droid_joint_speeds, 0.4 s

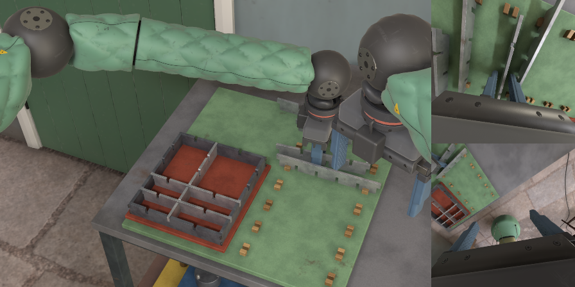R joints 108 40 -90 105 -74 98 -113, 730 -123 1070, 0 0 -100, 0 -100 0, 110. L joints 95 26 -108 73 99 -76 -20, 950 129 775, 0 1 -100, -91 -42 0, 25. Torso joints 522. Camera 212 -398 1708, 47 53 -70, 71 -70 -5

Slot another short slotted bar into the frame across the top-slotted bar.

[0.00, 0.00, 0.00, 0.00, 0.00, 0.00, 0.00, 0.00, 0.00, 0.01, 0.01, 0.01, 0.00, 0.01, 0.00, 1.00, 0.000]
